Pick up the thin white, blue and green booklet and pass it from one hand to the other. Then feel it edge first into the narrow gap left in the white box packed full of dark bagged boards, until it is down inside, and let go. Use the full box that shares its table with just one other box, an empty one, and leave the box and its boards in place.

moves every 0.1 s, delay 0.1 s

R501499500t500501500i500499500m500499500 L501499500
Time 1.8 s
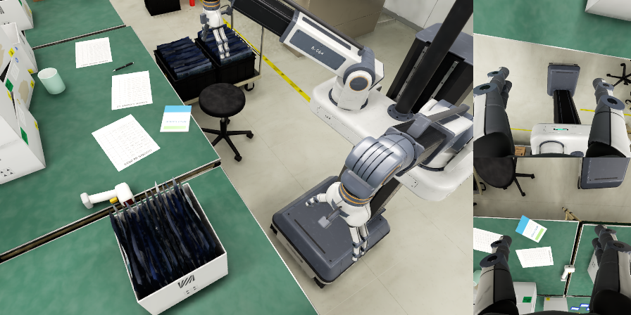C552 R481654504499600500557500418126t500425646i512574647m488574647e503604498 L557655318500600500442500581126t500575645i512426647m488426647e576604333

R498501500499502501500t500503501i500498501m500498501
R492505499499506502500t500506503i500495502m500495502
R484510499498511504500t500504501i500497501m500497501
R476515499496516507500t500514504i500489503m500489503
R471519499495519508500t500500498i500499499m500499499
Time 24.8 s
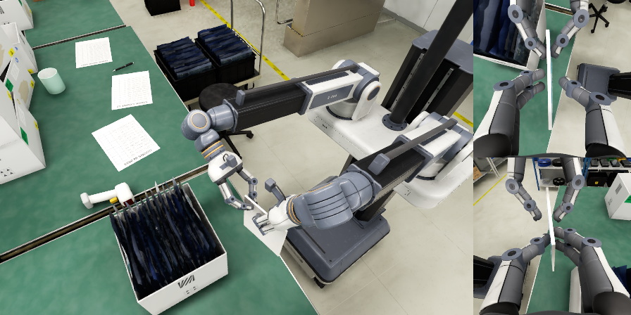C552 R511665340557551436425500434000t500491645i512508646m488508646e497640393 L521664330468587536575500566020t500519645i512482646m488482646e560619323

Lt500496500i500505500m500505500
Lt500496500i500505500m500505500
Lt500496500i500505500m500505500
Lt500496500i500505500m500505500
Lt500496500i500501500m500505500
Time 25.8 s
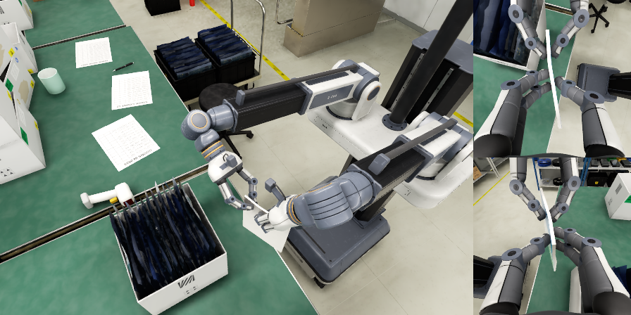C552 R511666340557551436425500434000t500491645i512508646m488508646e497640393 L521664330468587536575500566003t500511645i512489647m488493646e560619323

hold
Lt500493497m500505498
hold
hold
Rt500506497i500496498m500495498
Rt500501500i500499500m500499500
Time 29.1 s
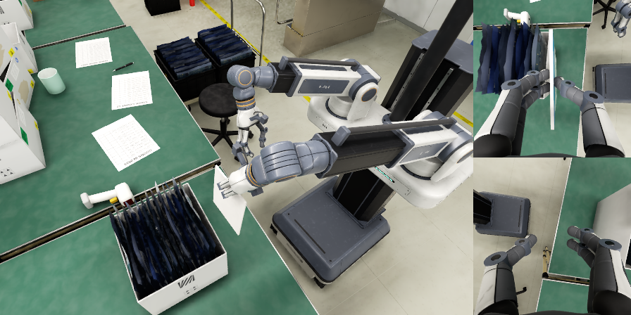C552 R519689407520590462429487431048t500467646i512532647m488532647e529642439 L497661350460586531583521551001t500510645i512491646m488493646e543617341

R503501506 L476501497497502504500
L481502492498501504500
L486501492499500503500
L492500494
R501499500 L497499498
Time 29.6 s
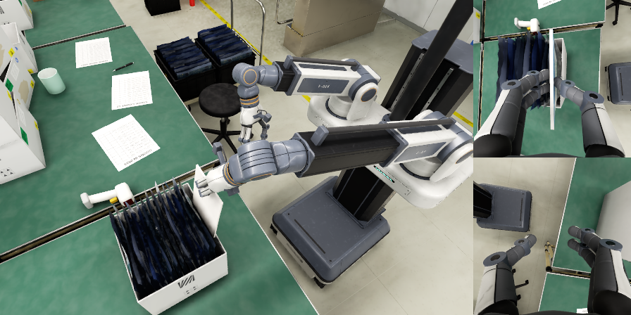C552 R520691411518592465429487431050t500466646i512533647m488533647e532642441 L484662349455585529584528547001t500510645i512491646m488493646e533618341

hold
hold
hold
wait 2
L502498499
R501498499
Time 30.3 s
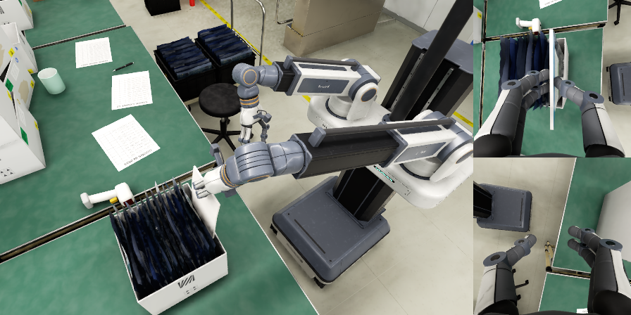C552 R520691411518592465429487431050t500466646i512533647m488533647e532642441 L483662348455585528583529547001t500510645i512491646m488493646e533618341

hold
R501499500
hold
L501499501t500494498i500505499
L501504500t500495498i500504499m500504498
L501509500t500496499
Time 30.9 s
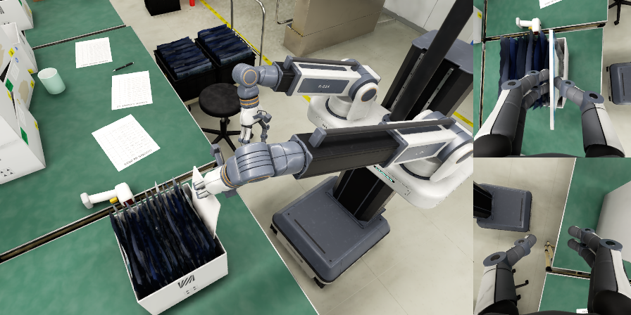C552 R520691411518592465429487431050t500466646i512533647m488533647e532642440 L483662348455585528583529547001t500510645i512491647m488493646e533618340

L501512500t500497499i500503499m500503499
L501513500
L501515500t500497499m500502499
L500517500
L500519500499500501500t500498499i500502499
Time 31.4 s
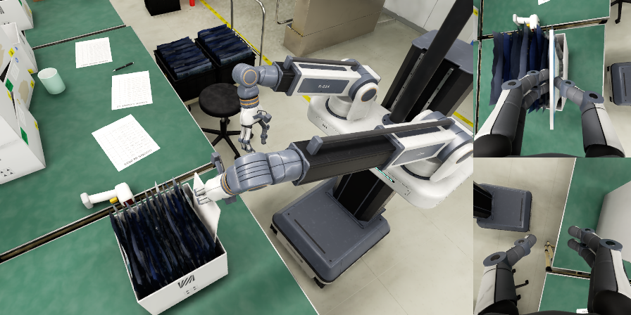C552 R520691411518592465429487431050t500466646i512533647m488533647e532642440 L483670348455585528583529547002t500510645i512490647m488492646e533624340

L500522500
L500523500499500502500
L500525500
L500524500499500502500
L500523500499499502500
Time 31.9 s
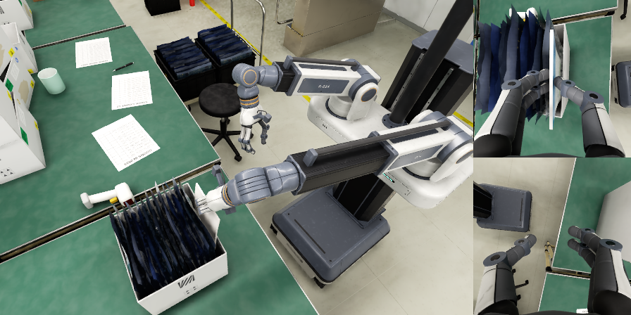C552 R520691411518592465429487431050t500466646i512533647m488533647e532642440 L482683347453584527583531547002t500511645i512490647m488492646e534636341

L500522500499499502500
L500521500499500502500m500502499
L500520500499500503500
L501520500499499503500
L501519499498499504500
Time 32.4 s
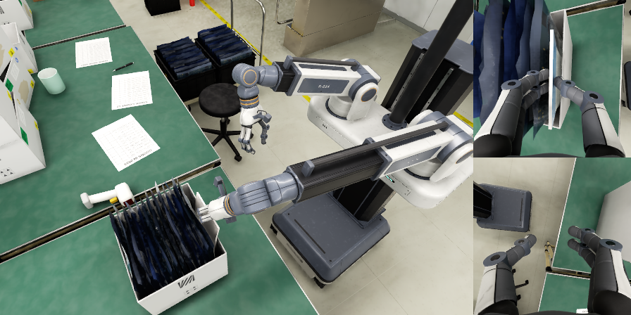C552 R520691411518592465429487431050t500466646i512533647m488533647e532642440 L481696347449582525581536547002t500511645i512490647m488492646e535648342

L500518500498499504500
L500515500498499503500
L500513500499499502500
L501507500
L501502500500500501500
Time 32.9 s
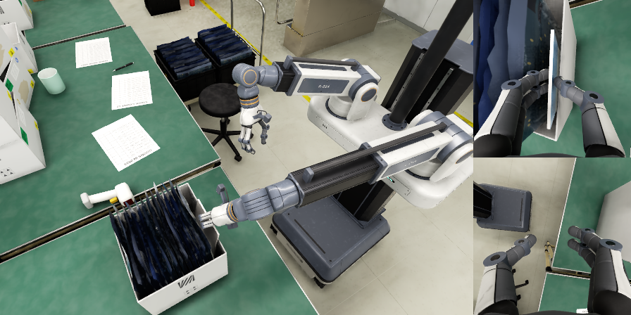C552 R520691411518592465429487431050t500466646i512533647m488533647e532642440 L481705347444580522578541547002t500511645i512490647m488492646e538657344

hold
hold
L502498501
L503499501
L504499502
L504500502
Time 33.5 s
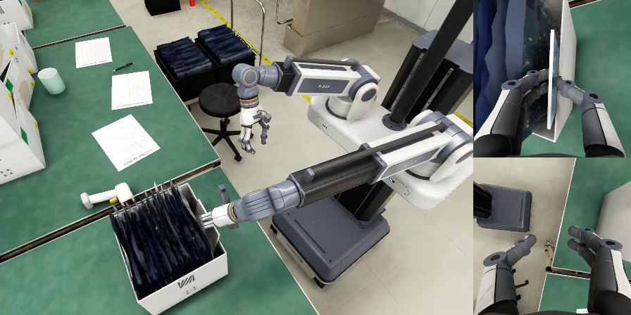C552 R520691411518592465429487431050t500466646i512533647m488533647e532642440 L481705347444580522578542547002t500511645i512490647m488492646e539658344

L504500502
L504500502
L504500503
L505500503
L500498500
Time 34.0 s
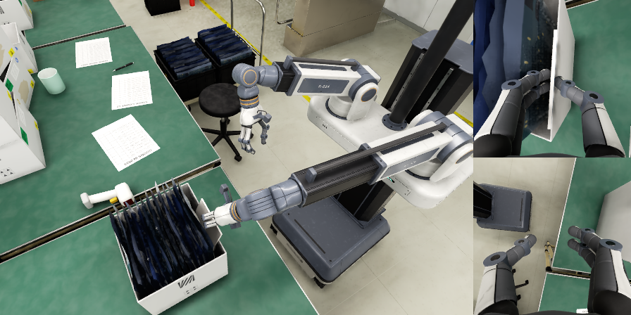C552 R520691411518592465429487431050t500466646i512533647m488533647e532642440 L483706348444580522578542547002t500510645i512491647m488491646e540659345

hold
Lm500505498
hold
hold
Lm500504499
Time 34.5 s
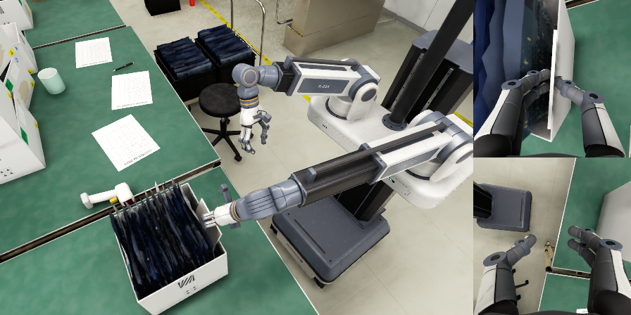C552 R520691411518592465429487431050t500466646i512533647m488533647e532642440 L482706348444580522578541547002t500510645i512491647m488491646e540658345

L501499500t500499500i500501500m500502500
L503500501500499500500t500499500i500501500m500501500
L504502501t500501500i500499500m500499500
L504502502501498500500t500503500i500497500m500497500
L502503501501497500500t500504500i500496500m500497499
L500505501501497500500m500499499
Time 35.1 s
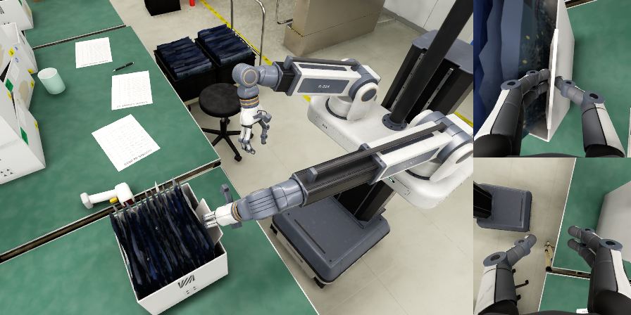C552 R520691411518592465429487431050t500466646i512533647m488533647e532642440 L483707348444580522577541549006t500511645i512489647m488488647e541659345

L498507500501496500500t500501500
L497507499501496501500i500500499m500502499
L498507499501496501500
L499507500501495501500m500503499
L499508501500495501500m500503499
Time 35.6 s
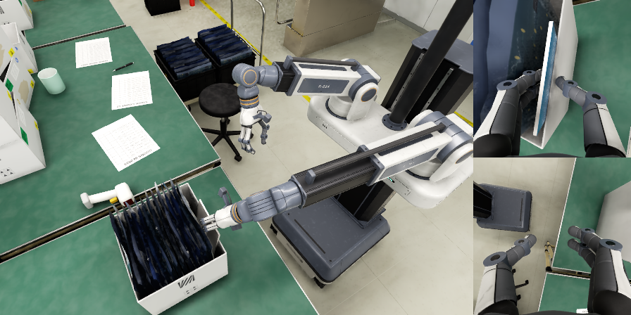C552 R520691411518592465429487431050t500466646i512533647m488533647e532642440 L482711348441579519573541555012t500514645i512485647m488485647e541663346

L499508501500496501500i500502499
L500507500500497501500m500502499
L501507500500498501500
L501508501499498501500i500501501
L501508501
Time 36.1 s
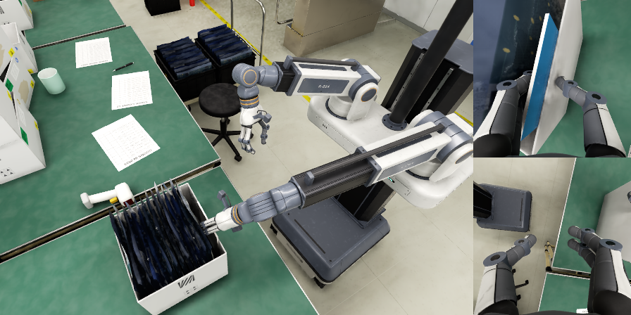C552 R520691411518592465429487431050t500466646i512533647m488533647e532642440 L481715348439578515568542560010t500514645i512486646m488487646e542668348

L501508501500499501500
L501508500500498501500m500501500
L501506500
hold
hold
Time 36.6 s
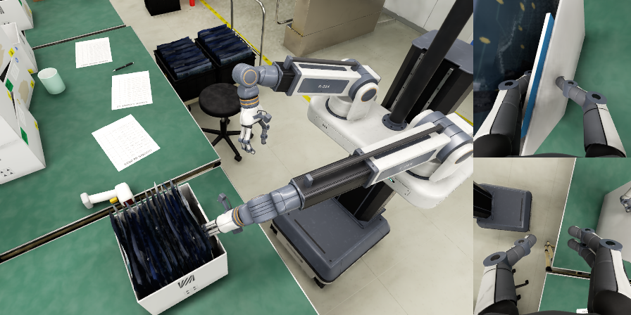C552 R520691411518592465429487431050t500466646i512533647m488533647e532642440 L481720348438577513566543561010t500514645i512487647m488487646e543672349

hold
L501500501
L501501501t500500499
L501503500m500501500
L501503500
L501503500
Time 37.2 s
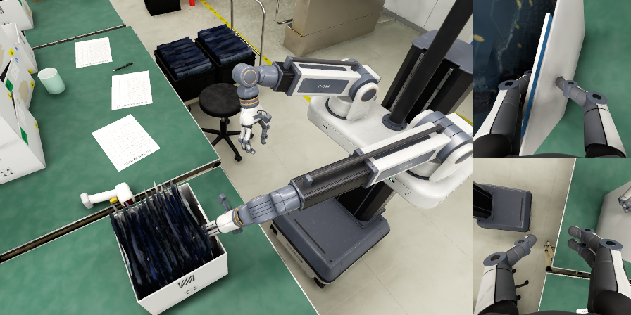C552 R520691411518592465429487431050t500466646i512533647m488533647e532642440 L481721348438577513566543561010t500514644i512486647m488487646e543673349

L501503501
L501502500
L501501500t500500501
hold
hold
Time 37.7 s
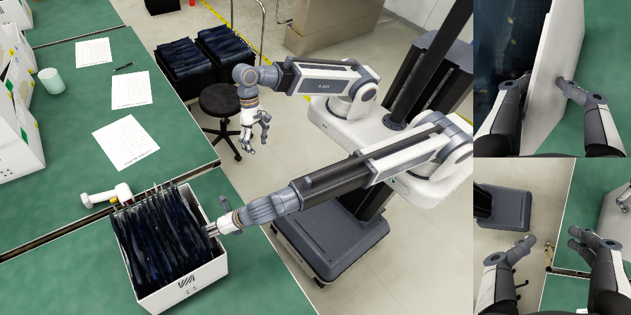C552 R520691411518592465429487431050t500466646i512533647m488533647e532642440 L481723348438577513566543561010t500514644i512487647m488487646e543674349

hold
Lt500501500i500499499m500499500
hold
L501497501t500503500i500497500m500497501
L501493501i500497500m500496500
L501487501t500503500m500495500
L501481501
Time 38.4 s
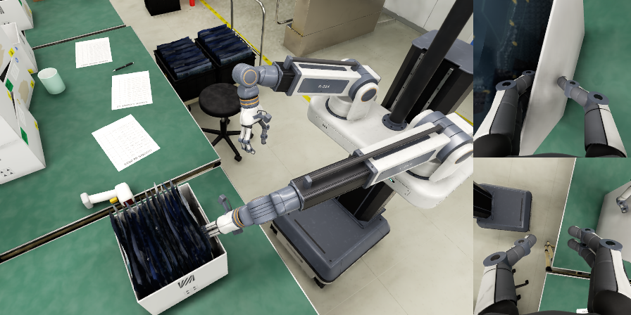C552 R520691411518592465429487431050t500466646i512533647m488533647e532642440 L481722348438577513566543562016t500517645i512484647m488485646e543674350

L501476501i500498500m500496500
L501475500t500501500
L503474501t500502500i500497500m500497500
L507472504i500498500m500497501
L512471507t500504500i500496500m500497500
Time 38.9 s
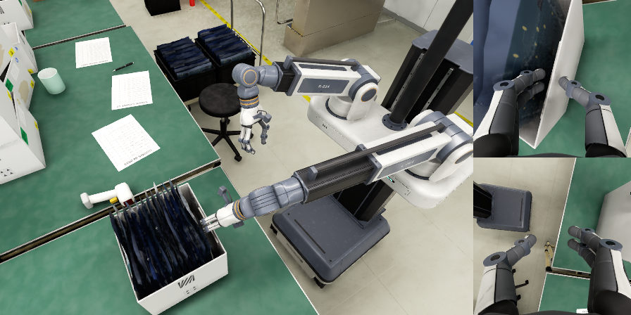C552 R520691411518592465429487431050t500466646i512533647m488533647e532642440 L482709348438577513566543562022t500520645i512481647m488480646e543664350

L518472511m500498500
L522472513t500505500i500495500m500496500
L523471513
L523472513t500505500i500495500m500495500
L522472513
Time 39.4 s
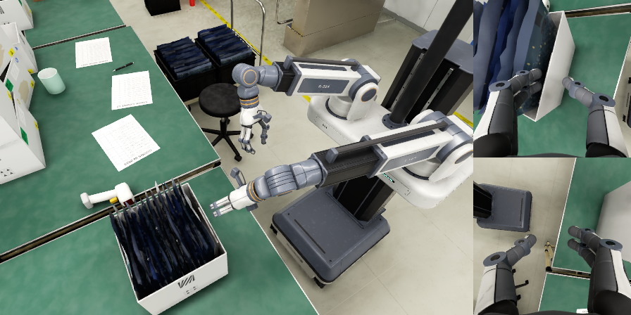C552 R520691411518592465429487431050t500466646i512533647m488533647e532642440 L492694354437577513566543562033t500525645i512476647m488475647e553652355

L521473513t500505500i500495500m500496500
L520475512m500497500
L517479510t500503500i500497500m500497500
L512485507
L507491504
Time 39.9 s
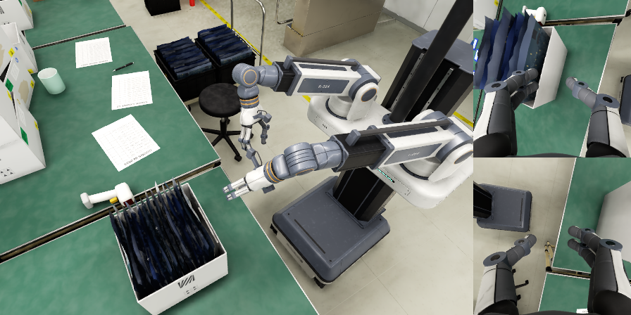C552 R520691411518592465429487431050t500466646i512533647m488533647e532642440 L502682361438577513566543562044t500531645i512470647m488470647e563642361

hold
hold
L501499500
hold
hold
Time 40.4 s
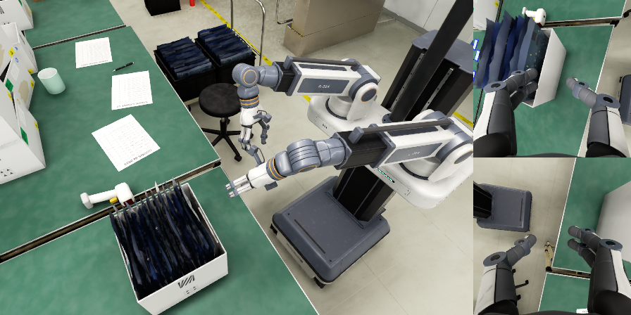C552 R520691411518592465429487431050t500466646i512533647m488533647e532642440 L503681361438577513566543561045t500531645i512470647m488470647e564640362

hold
hold
hold
hold
hold
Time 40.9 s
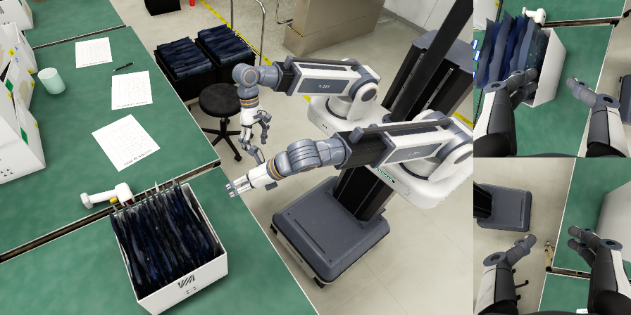C552 R520691411518592465429487431050t500466646i512533647m488533647e532642440 L503681361438577513566543561045t500531645i512470647m488470647e564640362

done
